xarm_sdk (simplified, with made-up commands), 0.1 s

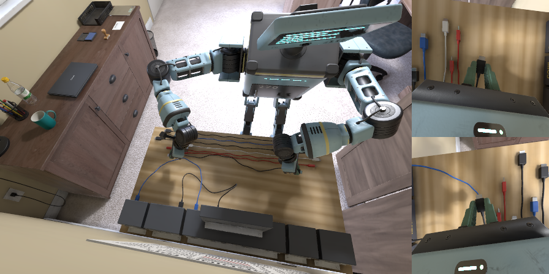R 481 -486 76, 8 -49 -87, -99 -17 0, 19. L 485 97 77, 8 50 -86, 99 -17 0, 19. Base. Camera 842 -183 932, -48 -15 -86, -16 98 -8
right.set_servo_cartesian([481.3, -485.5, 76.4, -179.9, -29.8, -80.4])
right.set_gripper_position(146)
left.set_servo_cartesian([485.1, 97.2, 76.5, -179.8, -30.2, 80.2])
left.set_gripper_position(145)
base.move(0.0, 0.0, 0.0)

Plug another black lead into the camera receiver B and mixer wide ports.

right.set_servo_cartesian([496.1, -440.6, 83.4, -179.9, -29.8, -73.4])
right.set_gripper_position(0)
left.set_servo_cartesian([500.4, 105.7, 83.5, -179.8, -30.2, 73.7])
left.set_gripper_position(0)
base.move(0.1, 0.0, 0.0)
